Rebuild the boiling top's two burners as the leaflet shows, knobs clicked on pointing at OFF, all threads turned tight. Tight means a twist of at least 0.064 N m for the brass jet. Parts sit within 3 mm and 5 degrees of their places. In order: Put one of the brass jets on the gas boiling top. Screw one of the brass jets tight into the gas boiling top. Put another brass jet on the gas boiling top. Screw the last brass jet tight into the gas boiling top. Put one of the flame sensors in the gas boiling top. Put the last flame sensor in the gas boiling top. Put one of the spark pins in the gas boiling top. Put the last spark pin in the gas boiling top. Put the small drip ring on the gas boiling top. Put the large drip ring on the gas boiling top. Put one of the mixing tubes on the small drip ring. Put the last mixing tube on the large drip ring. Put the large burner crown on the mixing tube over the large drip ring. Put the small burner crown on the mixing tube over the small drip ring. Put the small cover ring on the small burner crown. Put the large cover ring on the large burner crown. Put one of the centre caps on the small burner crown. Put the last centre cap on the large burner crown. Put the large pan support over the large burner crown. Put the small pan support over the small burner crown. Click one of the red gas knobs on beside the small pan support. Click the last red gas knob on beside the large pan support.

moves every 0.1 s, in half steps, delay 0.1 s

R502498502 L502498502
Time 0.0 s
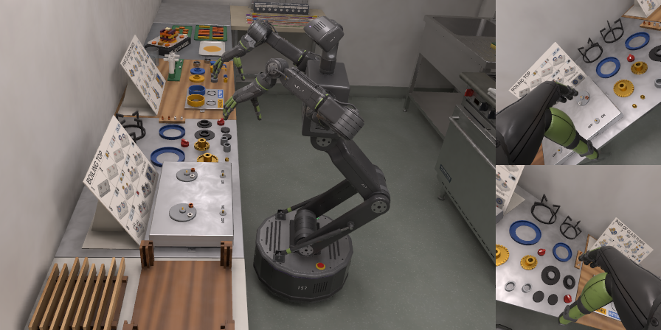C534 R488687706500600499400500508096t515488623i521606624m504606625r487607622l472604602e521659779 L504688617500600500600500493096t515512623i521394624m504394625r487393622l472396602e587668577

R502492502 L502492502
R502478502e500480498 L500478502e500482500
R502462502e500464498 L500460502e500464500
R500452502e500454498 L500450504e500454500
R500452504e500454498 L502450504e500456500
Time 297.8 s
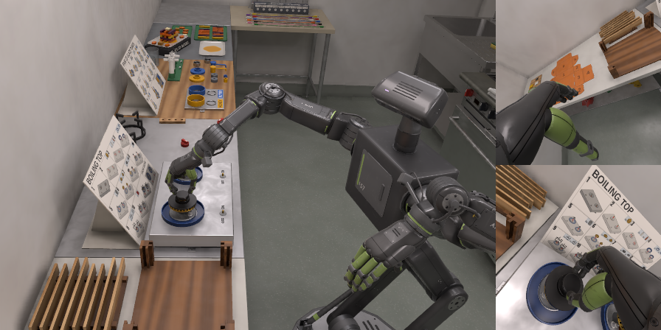C534 R458722549500600500400500499028t515525625i524568626m506567626r490540565l479539559e527666613 L576675420500600501595500532096t515512623i521394624m504394625r487393622l472396602e668657414

Rt500504500i500495500m500496500
Rt500504500
Rt500503499i499497499m500496499
Rt500501500i500499500m500499500
R502500502
R502506502m500501500
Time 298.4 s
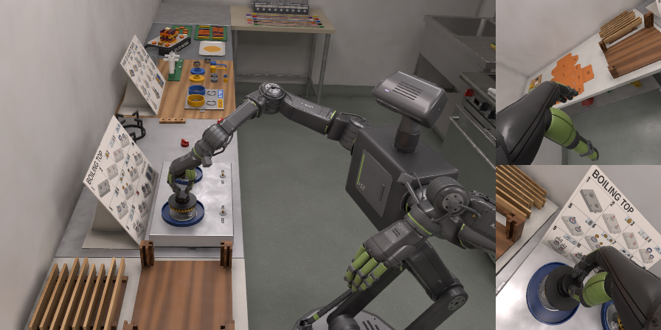C534 R458722549500600500400500499013t515533624i524561625m506560625r490540566l479539560e527666613 L576675420500600501595500532096t515512623i521394624m504394625r487393622l472396602e668657414

R500514502
R500518502t500501500
R502526502
R502530504i500501500
R500538504
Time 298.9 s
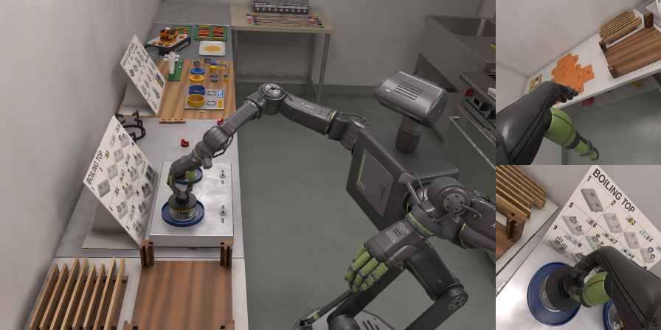C534 R458723549499600499400499499014t515532625i524560625m506561625r490540566l479539560e527667613 L577674420500600501595500532096t515512623i521394624m504394625r487393622l472396602e668657414

hold
hold
hold
R501506508502498500500t501494500i500507500m500507500
R506476515500496502500t502488500i499512500m500512500e512482521
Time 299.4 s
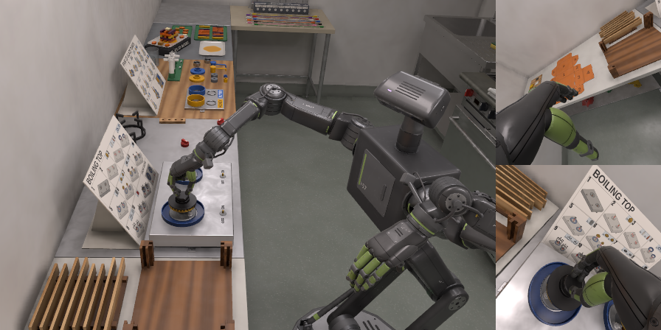C534 R458723549499600499400499499013t514533624i524561625m506561625r490540566l479539560e527668613 L577674420500600501595500532096t515512623i521394624m504394625r487393622l472396602e668657414

R510458539499492508500t501489500i499512500
R520452566499488512500t500495500i500505500m500504500
R528460587499488510500i501499500
R531462597497488510500m500499500
R529466599497488510500
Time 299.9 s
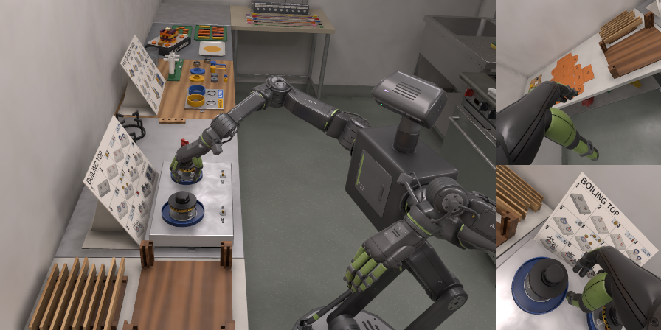C534 R461715562493600499401492491035t515522624i524572625m506572625r490540566l479539560e534665627 L576674420500600501595500532096t515512623i521394624m504394625r487393622l472396602e668657414

R525472598499488508500
R525478594499488506500
R522486588499490506500
R516494571499492506500
R510502549500494504500
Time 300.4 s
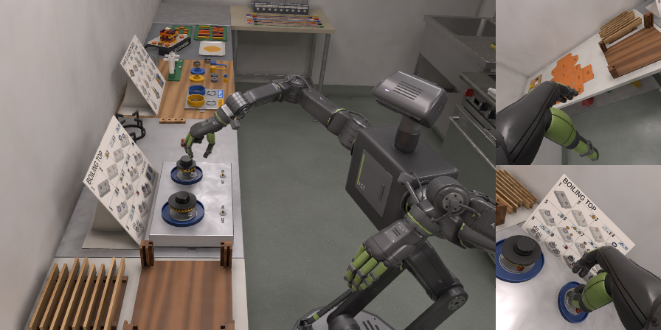C534 R468708587484599496403484481034t515522624i524571625m506571625r490540566l479539560e553672648 L576674421500600501595500532096t515512623i521394624m504394625r487393622l472396602e668657414

R505502524
hold
hold
hold
hold
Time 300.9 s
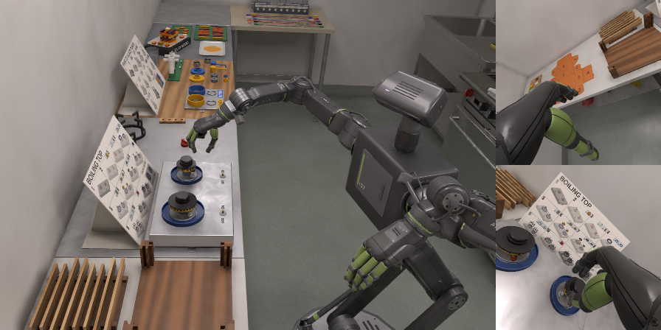C534 R469709594483598496404482478034t515522624i524571625m506571625r490540566l479539560e558675652 L576674421500600501595500532096t515512623i521394624m504394625r487393622l472396602e668657414

R500500500
R500500498
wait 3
Rt500499500i500502500m500499500
Rt499492501i498510502m499492496
Rt500480502i496523502m499476477
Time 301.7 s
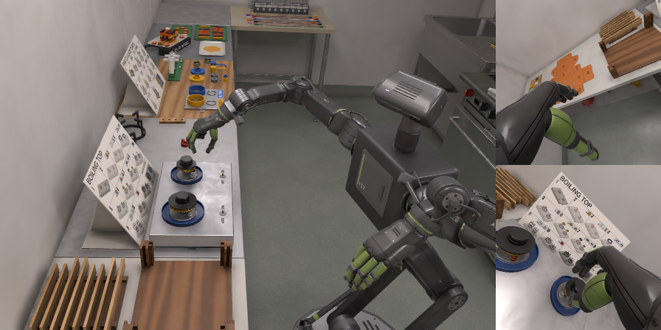C534 R469709593483598496404482478034t515522624i524571625m506571625r490540566l479539560e557675652 L576674421500600501595500532096t515512623i521394624m504394625r487393622l472396602e668657414

Rt500472500i494528499m500476462
Rt500475497i494522496m502486462
Ri495511497m501496477
Rm500498491
Rm500499494
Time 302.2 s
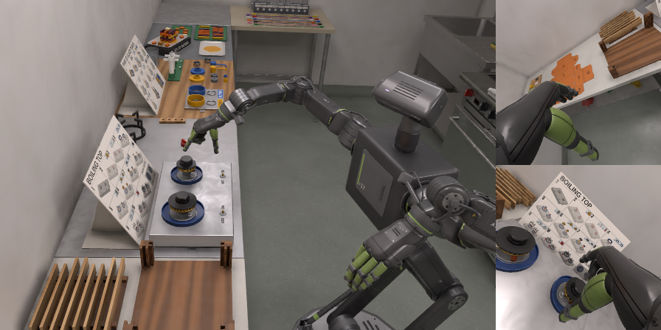C534 R469709593483598496404482478069t515490624i516604624m506544580r490540566l479539560e557675652 L576674421500600501595500532096t515512623i521394624m504394625r487393622l472396602e668657414

hold
hold
hold
B499496502
B499491504
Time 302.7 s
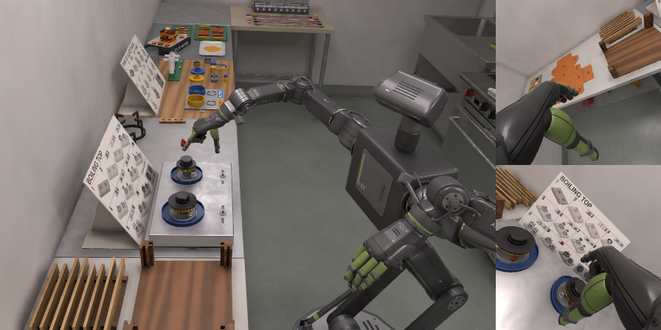C534 R469709593483598496404482478071t515488623i515605624m506543574r490540566l479539560e557675652 L576674421500600501595500532096t515512623i521394624m504394625r487393622l472396602e668657414

B498484507
B497478510
B496472513
B496467515
B496461517
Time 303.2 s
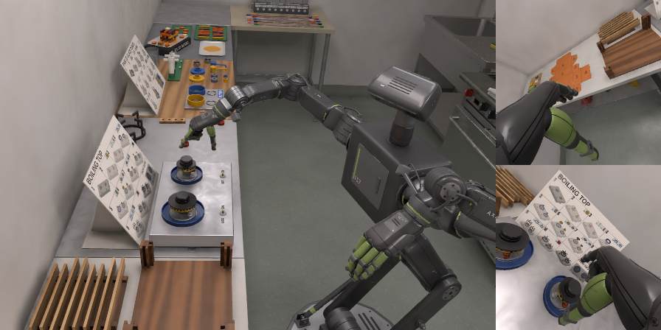C534 R465709599483598495405482475071t515488623i515605624m506543574r490540566l479539560e552675659 L578675430500600501594500535096t515512623i521394624m504394625r487393622l472396602e670656425

B495456519
B494451522
B494447524
B494443525
B494440526
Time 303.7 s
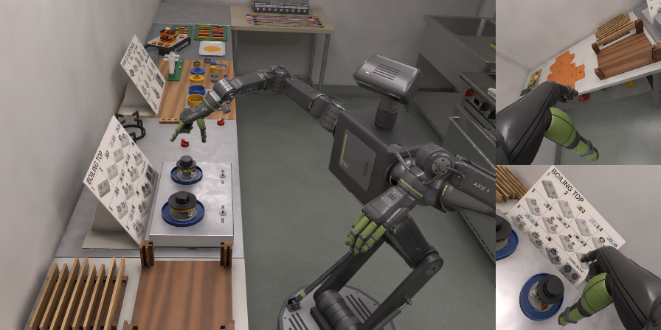C534 R454709611483598494407482467071t515488623i515605624m506543574r490540566l479539560e537675677 L581675451500600501590500543096t515512623i521394624m504394625r487393622l472396602e673657452

B493438528
B493435530
B493434530
B493431530
B493431530
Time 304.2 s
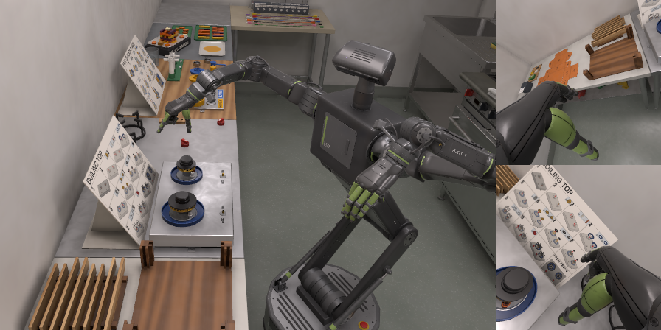C534 R439709626484598492411482457071t515488623i515605624m506543574r490540566l479539560e515675700 L583675481500600501585500552096t515512623i521394624m504394625r487393622l472396602e673657491

B493431531
B493432531
B493433530
B493435529
B493437528
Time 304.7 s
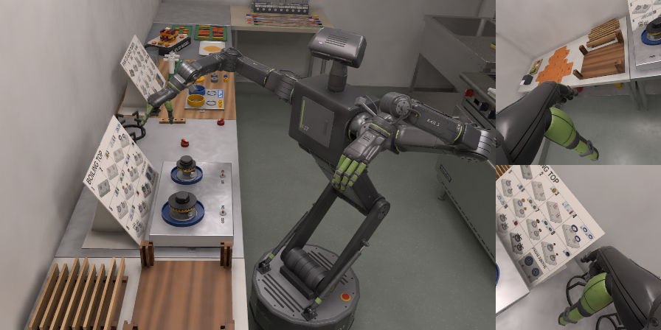C534 R421709640485598490417482448071t515488623i515605624m506543574r490540566l479539560e488675722 L580674513500600500579500562096t515512623i521394624m504394625r487393622l472396602e669657533

B493439527
B494442525
B494447524
B494452522
B495457519
